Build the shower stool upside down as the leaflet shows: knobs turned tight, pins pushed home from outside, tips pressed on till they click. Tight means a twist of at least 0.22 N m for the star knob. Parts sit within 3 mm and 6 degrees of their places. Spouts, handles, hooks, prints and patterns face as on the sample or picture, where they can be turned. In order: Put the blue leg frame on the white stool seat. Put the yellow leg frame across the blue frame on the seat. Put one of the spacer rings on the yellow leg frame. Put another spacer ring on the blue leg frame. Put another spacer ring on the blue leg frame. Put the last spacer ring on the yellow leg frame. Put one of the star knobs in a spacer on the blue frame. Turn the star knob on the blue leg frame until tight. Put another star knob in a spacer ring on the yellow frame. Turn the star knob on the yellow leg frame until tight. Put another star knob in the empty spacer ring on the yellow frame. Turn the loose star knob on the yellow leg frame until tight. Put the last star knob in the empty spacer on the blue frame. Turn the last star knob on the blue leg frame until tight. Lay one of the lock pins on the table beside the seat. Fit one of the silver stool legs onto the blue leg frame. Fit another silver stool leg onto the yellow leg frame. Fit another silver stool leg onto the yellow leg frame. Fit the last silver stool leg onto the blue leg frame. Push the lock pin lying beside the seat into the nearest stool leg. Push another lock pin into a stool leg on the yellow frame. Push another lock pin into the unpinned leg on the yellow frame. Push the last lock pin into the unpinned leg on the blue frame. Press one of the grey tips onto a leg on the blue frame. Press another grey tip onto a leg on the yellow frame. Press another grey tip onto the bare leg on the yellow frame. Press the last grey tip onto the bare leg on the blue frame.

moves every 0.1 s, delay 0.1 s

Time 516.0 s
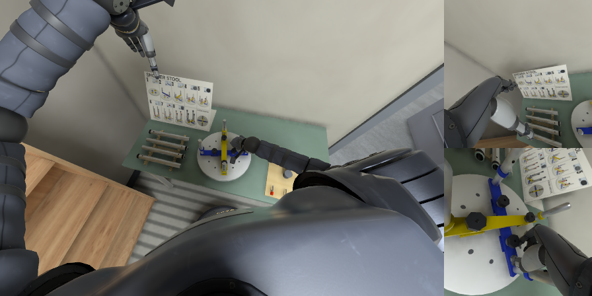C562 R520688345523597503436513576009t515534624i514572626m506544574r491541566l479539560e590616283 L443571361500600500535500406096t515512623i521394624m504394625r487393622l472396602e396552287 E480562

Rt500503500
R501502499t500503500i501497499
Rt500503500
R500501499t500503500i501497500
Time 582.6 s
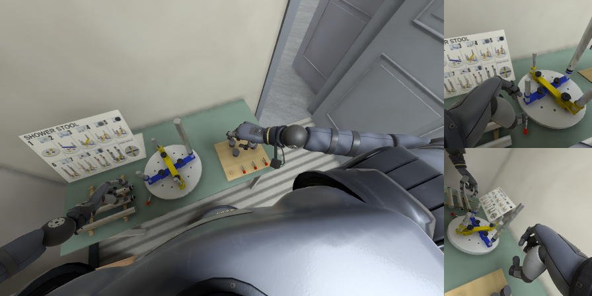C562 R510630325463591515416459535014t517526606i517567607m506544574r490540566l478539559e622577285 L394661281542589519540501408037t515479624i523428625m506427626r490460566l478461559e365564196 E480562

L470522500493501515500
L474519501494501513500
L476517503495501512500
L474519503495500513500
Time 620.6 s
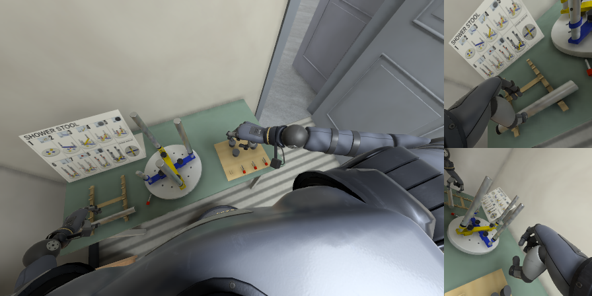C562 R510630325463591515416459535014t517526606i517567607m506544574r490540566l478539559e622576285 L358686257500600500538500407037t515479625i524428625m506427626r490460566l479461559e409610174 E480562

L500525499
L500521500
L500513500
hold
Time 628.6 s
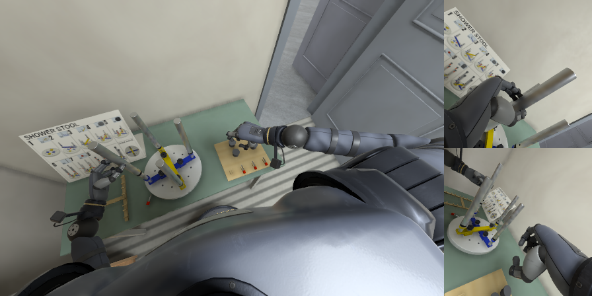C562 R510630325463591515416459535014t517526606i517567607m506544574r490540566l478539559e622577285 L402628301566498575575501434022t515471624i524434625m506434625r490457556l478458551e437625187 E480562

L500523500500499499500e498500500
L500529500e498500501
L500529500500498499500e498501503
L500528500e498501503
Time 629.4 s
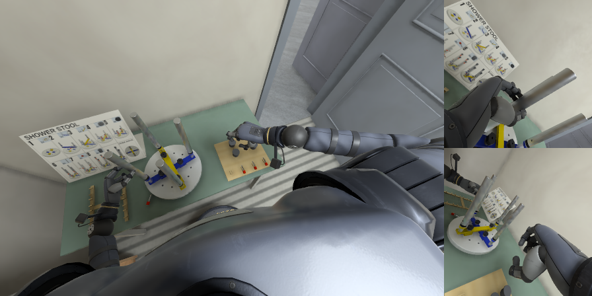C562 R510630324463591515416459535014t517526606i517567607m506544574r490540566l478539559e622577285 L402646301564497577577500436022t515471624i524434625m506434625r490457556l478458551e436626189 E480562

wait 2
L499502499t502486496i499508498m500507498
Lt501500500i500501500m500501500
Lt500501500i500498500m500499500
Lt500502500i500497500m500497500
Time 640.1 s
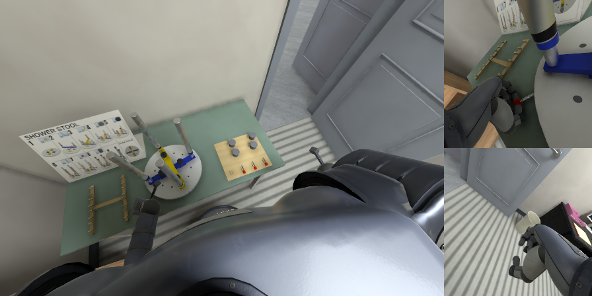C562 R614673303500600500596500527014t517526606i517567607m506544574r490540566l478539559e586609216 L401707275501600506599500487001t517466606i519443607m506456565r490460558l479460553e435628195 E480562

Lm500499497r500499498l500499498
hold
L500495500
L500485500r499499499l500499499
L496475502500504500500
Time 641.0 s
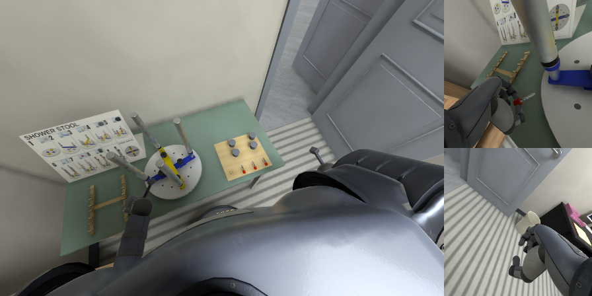C562 R614673303500600500596500527014t517526606i517567607m506544574r490540566l478539559e586609216 L397693277501600505596500473002t517466606i519442607m506455563r490457556l478458551e427625189 E480562

L483481509500518500500
L483482509500518500500
L483482508500517500500
L483482509500517500500
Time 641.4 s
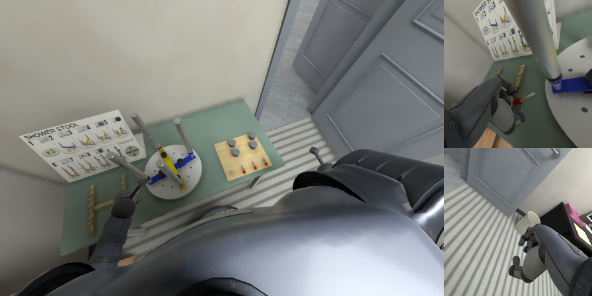C562 R614673303500600500596500527014t517526606i517567607m506544574r490540566l478539559e587609216 L391684281502600504586500449002t518465605i519442607m506455563r490457555l478458550e412619186 E480562

L483482508500517500500
L484483509500517500500
L485484509500516500500
L492491510500513500500
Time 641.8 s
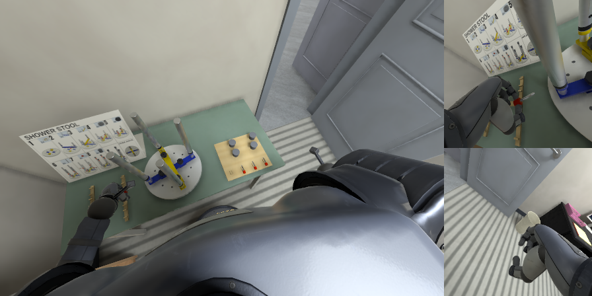C562 R614673303500600500596500527014t517526606i517567607m506544574r490540566l478539559e587609216 L384676284503600503571500429002t518465605i519442607m506455563r490457555l478458550e397610186 E480562

L502501510500508500500
L506507508500504500500
L504505505
hold
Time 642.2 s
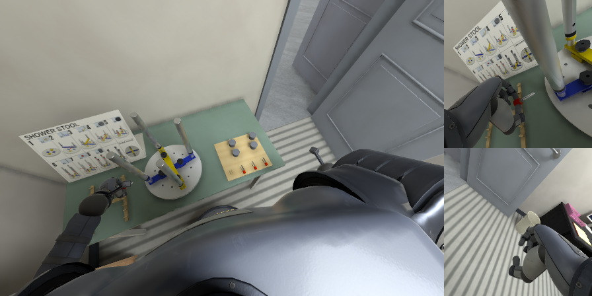C562 R614673303500600500596500527014t517526606i517567607m506544574r490540566l478539559e586609216 L383676288503600503563500422002t518465605i519442607m506455563r490457555l478458550e395609189 E480562

hold
hold
hold
hold
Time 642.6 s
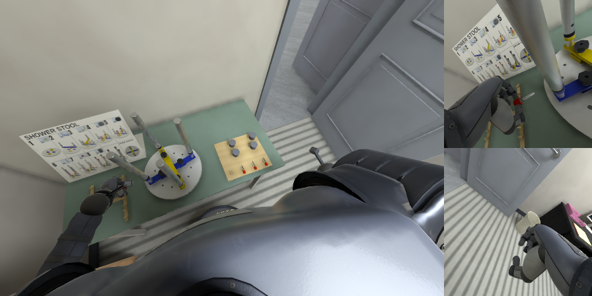C562 R614673303500600500596500527014t517526606i517567607m506544574r490540566l478539559e587609216 L384676288503600503563500422002t518465605i519442607m506455563r490457555l478458550e395610189 E480562

hold
L508500506500500499500
L516499513
L516499513500500499500e505509511
L512500509e503505507
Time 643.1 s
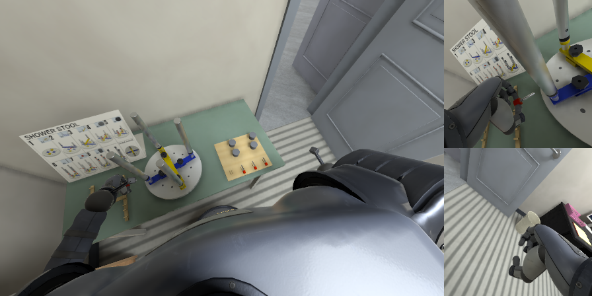C562 R614673303500600500596500527014t517526606i517567607m506544574r490540566l478539559e587609216 L388676292504600503563500422002t518465605i519442607m506455563r490457555l478458550e397612192 E480562

L509501506e503504505
L507501505e503504504
L506501505
L507501505501500499500
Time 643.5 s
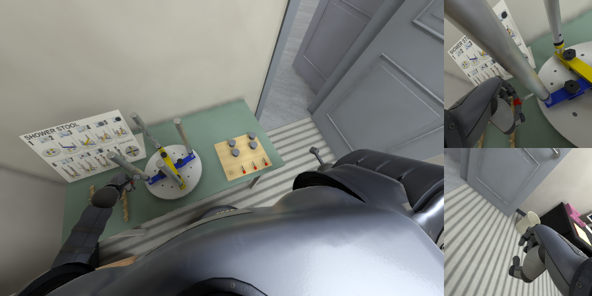C562 R614673303500600500596500527014t517526606i517567607m506544574r490540566l478539559e587609216 L391676294504600503563500422002t517465605i519442607m506455563r490457555l478458550e398614194 E480562

L507501505t504479488i505521485
hold
L504500502
hold
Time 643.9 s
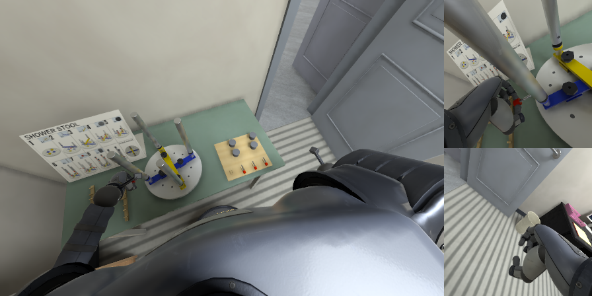C562 R614673303500600500596500527014t517526606i517567607m506544574r490540566l478539559e587609216 L392676295505600503563500422002t517465606i518442607m506455563r490457555l478458550e399615195 E480562

L504501502
L507501504502500497500
L512502507505500494500
L514502509505500494500
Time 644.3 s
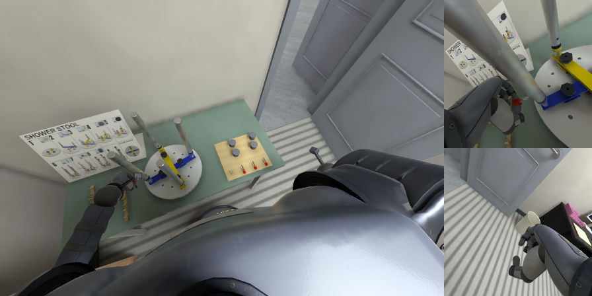C562 R614673303500600500596500527014t517526606i517567607m506544574r490540566l478539559e587609216 L394676296509599507563500422002t516465606i518442607m506455563r490457555l478458550e400615194 E480562

L514502509503500496500
L513501509
L511501507
L508501505500501499500
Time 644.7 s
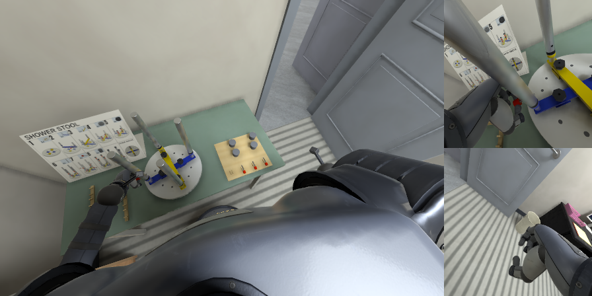C562 R614673303500600500596500527014t517526606i517567607m506544574r490540566l478539559e587609216 L398676299512599509563500423002t516465605i518442607m506455563r490457555l478458550e401617196 E480562

hold
hold
L504501502
L505501502
hold
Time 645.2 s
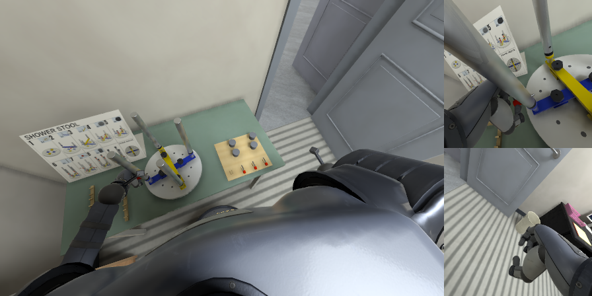C562 R614673303500600500596500527014t517526606i517567607m506544574r490540566l478539559e587609216 L398676300512599509563499422002t516465605i518442607m506455563r490457555l478458550e402617196 E480562

hold
L506501503
hold
L506501503
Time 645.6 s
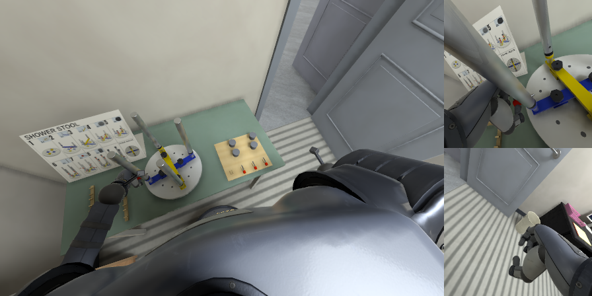C562 R614673303500600500596500527014t517526606i517567607m506544574r490540566l478539559e587609216 L399676300512599509563499422002t516465605i518442607m506455563r490457555l478458550e402617197 E480562

hold
Lt506479488i505521484
hold
Lt505484492i504517489
L502502500t501494498i501507497
L499503498t500501500i500500501
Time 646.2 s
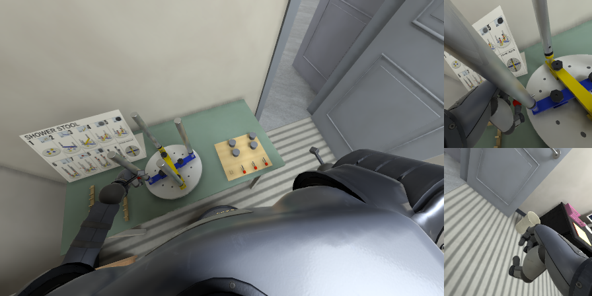C562 R614673303500600500596500527014t517526606i517567607m506544574r490540566l478539559e587609216 L399676300513599509563499422002t517466606i518442607m506455563r490457555l478458550e402617196 E480562

L498503498t500502500i500498500
Lt500503501i500497500
Lt499504499i499497499
Lt500508502i499493500m500501505r500502504l501502502
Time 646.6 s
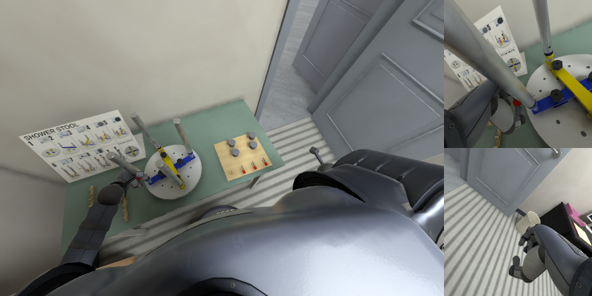C562 R614673303500600500596500527014t517526606i517567607m506544574r490540566l478539559e586609216 L398676299513599509563499422007t516469606i518438608m506455563r490457555l478458550e401617195 E480562

Lt500504500m500502507l500502505
Lt501502500m500501509r500502507l500501504
L499500499i500499500m500500506r500500504l500501506
L489495492m500499504r500500502
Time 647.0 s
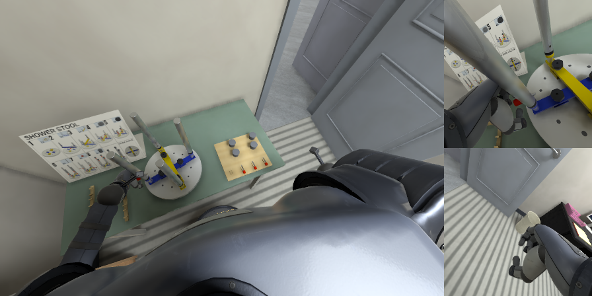C562 R614673303500600500596500527014t517526606i517567607m506544574r490540566l478539559e586609216 L398676299513599509563499422014t516474606i517433608m506457571r490459561l478460555e401617195 E480562

L480490483500499500500r500500502l501500504
L478490468499494501500r500500502l501500502
L481493455498489502500m500500501
L487498447497485503500r500500502e509483460
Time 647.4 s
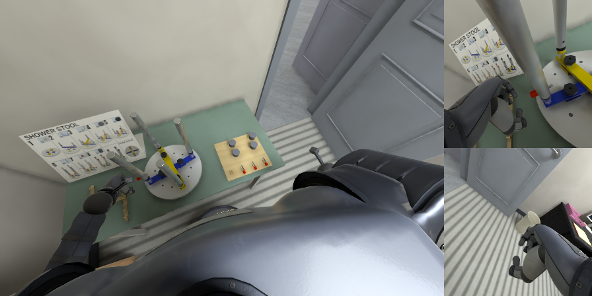C562 R614673302500600500596500527014t517526606i517567607m506544574r490540566l478539559e587609216 L389672286511599508569499428014t517473606i517433608m506456574r490459564l479461559e399610184 E480562

L492501445496483503500e517486461
L494502444496482503500r500501501e524489462
L493503444496482504500r500501501e528489464
L493503444495483504500
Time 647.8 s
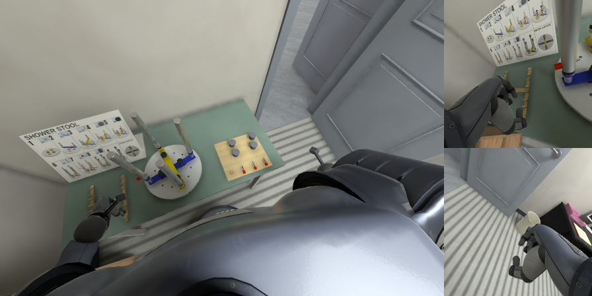C562 R614673303500600500596500527014t517526606i517567607m506544574r490540566l478539559e586609216 L386672262504600505585499447014t517473606i517433608m506456574r490460566l479461560e408604168 E480562

L494503447495483503500
L495502457497486503500
L497502470498490502500
L498502485498495501500
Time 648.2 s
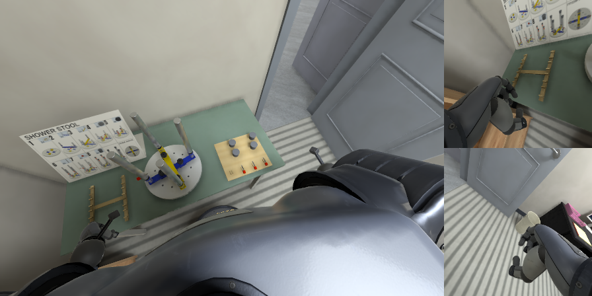C562 R614673303500600500596500527014t517526606i517567607m506544574r490540566l478539559e586609216 L384673244500600501594500466014t517473606i517433608m506456574r490460566l479461560e418599158 E480562

L499502495
hold
hold
hold
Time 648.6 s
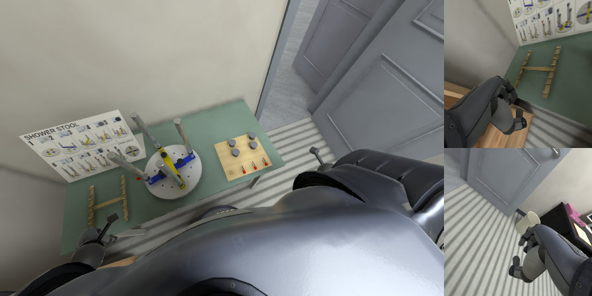C562 R614673303500600500596500527014t517526606i517567607m506544574r490540566l478539559e587609216 L384673242500600500594500467014t517473606i517433608m506456574r490460566l479461560e419599158 E480562

B501500506
B502500518
B503500531
R499501501 B505500543
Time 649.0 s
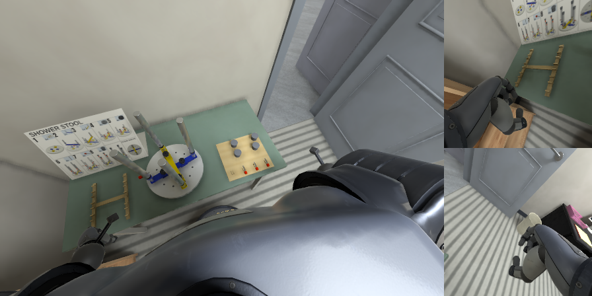C562 R614673303500600500596500527014t517526606i517567607m506544574r490540566l478539559e586609216 L383673242500600500594500467014t517473606i517433608m506456574r490460566l479461560e419599158 E480562

L499501499 B506500553
R499501501 B507500563
B508501569
B508501574
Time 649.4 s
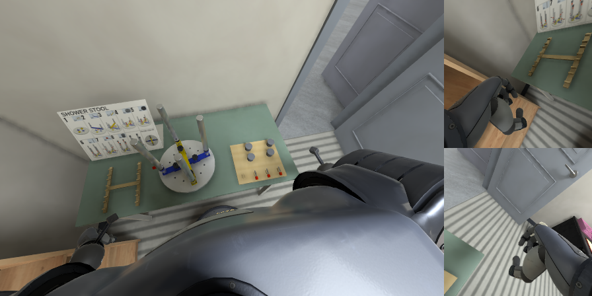C562 R614673303500600500596500527014t517526606i517567607m506544574r490540566l478539559e586609216 L383673242500600500594500467014t517473606i517433608m506456574r490460566l479461560e419599158 E480562

B508501577
R500501501 B509501578
B509501577
B508501573
